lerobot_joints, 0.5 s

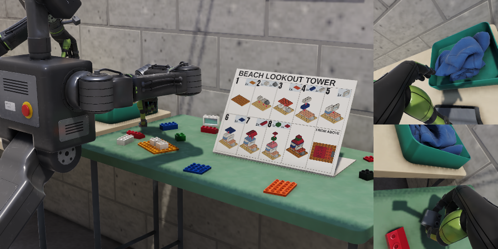R joints 90 13 -95 86 69 -53 37, 527 91 43, 0 1 -100, 72 70 1, 14, tips 15 26 124, 16 67 125, 6 44 64, -10 41 58, -21 40 52. L joints 97 75 -63 108 72 -99 49, 451 415 249, 0 0 -100, -92 -39 0, 96, tips 15 12 123, 21 -106 124, 4 -106 125, -13 -107 122, -28 -104 102. Torso joints 289. Base. Camera -941 -1350 564, 74 62 -25, 64 -77 -1
{"right_j1.pos": 89.7, "right_j2.pos": 12.8, "right_j3.pos": -94.8, "right_j4.pos": 85.5, "right_j5.pos": 68.7, "right_j6.pos": -52.9, "right_j7.pos": 36.8, "right_grip.pos": 15, "right_thumb_x.pos": 15.3, "right_thumb_y.pos": 25.9, "right_thumb_z.pos": 124.1, "right_index_x.pos": 15.9, "right_index_y.pos": 67.1, "right_index_z.pos": 125.2, "right_middle_x.pos": 6.3, "right_middle_y.pos": 43.6, "right_middle_z.pos": 64.4, "right_ring_x.pos": -9.5, "right_ring_y.pos": 40.8, "right_ring_z.pos": 57.7, "right_little_x.pos": -21.4, "right_little_y.pos": 40.4, "right_little_z.pos": 52.2, "left_j1.pos": 97.4, "left_j2.pos": 74.7, "left_j3.pos": -63.1, "left_j4.pos": 108.0, "left_j5.pos": 71.5, "left_j6.pos": -99.4, "left_j7.pos": 48.9, "left_grip.pos": 100, "left_thumb_x.pos": 15.0, "left_thumb_y.pos": 12.0, "left_thumb_z.pos": 123.1, "left_index_x.pos": 21.1, "left_index_y.pos": -105.7, "left_index_z.pos": 124.2, "left_middle_x.pos": 4.0, "left_middle_y.pos": -106.2, "left_middle_z.pos": 125.3, "left_ring_x.pos": -12.5, "left_ring_y.pos": -106.9, "left_ring_z.pos": 121.5, "left_little_x.pos": -28.1, "left_little_y.pos": -104.4, "left_little_z.pos": 102.2, "t1.pos": 288.8, "forward.pos": 0.0, "left.pos": 0.0, "turn_left.pos": 0.0}

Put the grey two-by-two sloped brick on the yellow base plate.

{"right_j1.pos": 93.5, "right_j2.pos": 16.7, "right_j3.pos": -96.2, "right_j4.pos": 99.1, "right_j5.pos": 58.5, "right_j6.pos": -66.4, "right_j7.pos": 66.8, "right_grip.pos": 0, "right_thumb_x.pos": 16.5, "right_thumb_y.pos": 41.2, "right_thumb_z.pos": 120.3, "right_index_x.pos": 17.7, "right_index_y.pos": 52.1, "right_index_z.pos": 121.2, "right_middle_x.pos": 6.3, "right_middle_y.pos": 44.6, "right_middle_z.pos": 62.9, "right_ring_x.pos": -10.2, "right_ring_y.pos": 43.3, "right_ring_z.pos": 55.5, "right_little_x.pos": -21.5, "right_little_y.pos": 41.6, "right_little_z.pos": 51.0, "left_j1.pos": 97.5, "left_j2.pos": 74.7, "left_j3.pos": -63.1, "left_j4.pos": 107.9, "left_j5.pos": 71.5, "left_j6.pos": -99.5, "left_j7.pos": 48.8, "left_grip.pos": 100, "left_thumb_x.pos": 15.0, "left_thumb_y.pos": 12.0, "left_thumb_z.pos": 123.1, "left_index_x.pos": 21.1, "left_index_y.pos": -105.7, "left_index_z.pos": 124.2, "left_middle_x.pos": 4.0, "left_middle_y.pos": -106.2, "left_middle_z.pos": 125.3, "left_ring_x.pos": -12.5, "left_ring_y.pos": -106.9, "left_ring_z.pos": 121.5, "left_little_x.pos": -28.1, "left_little_y.pos": -104.4, "left_little_z.pos": 102.2, "t1.pos": 288.0, "forward.pos": 0.0, "left.pos": 0.0, "turn_left.pos": 0.0}
